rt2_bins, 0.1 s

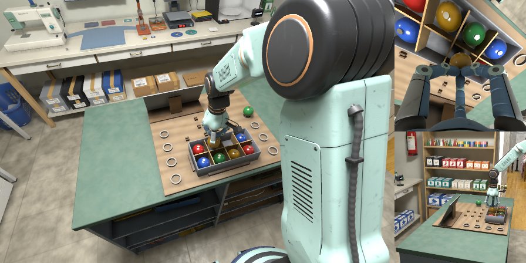R 457 -11 967, -1 0 -100, -2 100 0, 4, tips 0 -10 133, 9 5 132, -9 5 133. Base. Camera 45 187 1536, 62 -19 -76, -30 -95 0

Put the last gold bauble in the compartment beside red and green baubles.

0 128 128 122 128 126 128 255 128 128 128 128 128 128 128 128 128 128 128 128
